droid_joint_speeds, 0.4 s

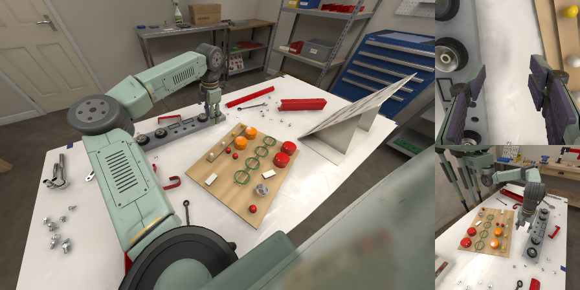R joints -15 106 85 86 75 96 15, 709 -272 100, 1 0 -100, -100 -5 -1, 55. Torso joints 577. Base. Head -29 48. Camera 225 -38 505, 59 -32 -74, -48 -88 0

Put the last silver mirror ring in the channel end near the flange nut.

[-0.16, 0.04, -0.17, 0.75, -0.13, -0.07, -0.62, 0.54, 0.002, 0.000, 0.000, 0.000, 0.00, 0.00]
